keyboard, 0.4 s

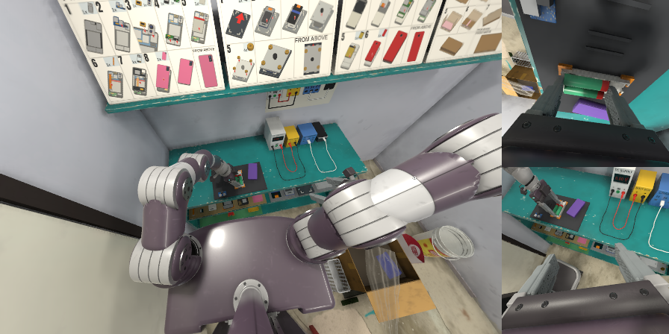R 278 605 268, -43 73 53, 76 -3 65, 94. L -85 891 457, 39 92 8, -21 1 98, 69. Base. Camera 931, 0 85 52, 100 0 0

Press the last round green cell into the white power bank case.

R> w1 L> r2 w1 e1 z15
